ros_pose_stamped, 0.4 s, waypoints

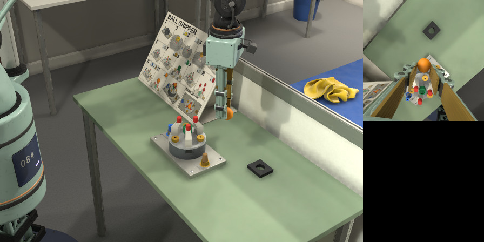R 653 272 950, 3 1 -100, -6 -100 -1, 36. Base. Camera 865 -923 1693, -23 80 -55, 96 28 1
pose: {position: {x: 0.6535, y: 0.2723, z: 0.9505}, orientation: {x: -0.999, y: 0.028, z: -0.015, w: 0.003}}
gripper: {position: 0.0355}
base: {forward: 0.0000, left: 0.0000, turn_left: 0.000}

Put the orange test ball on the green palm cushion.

pose: {position: {x: 0.5532, y: 0.2708, z: 0.9431}, orientation: {x: -0.997, y: 0.079, z: -0.002, w: 0.001}}
gripper: {position: 0.0344}
